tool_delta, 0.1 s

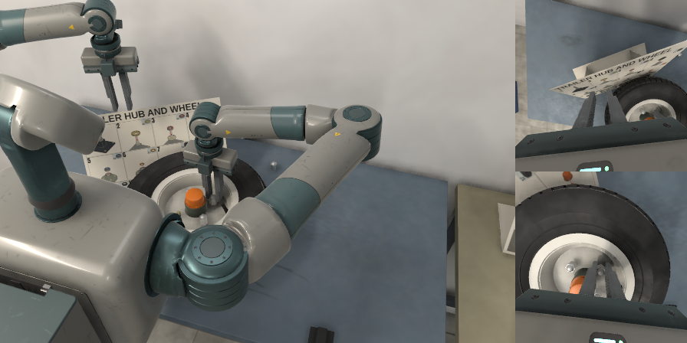R -112 929 808, 0 100 0, 95 0 -32, 18. L -364 763 986, 0 100 0, 100 0 6, 27. Base. Camera 1086, 0 72 69, 100 -1 0

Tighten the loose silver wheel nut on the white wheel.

R498505500500500572482 L500500500 B500500500
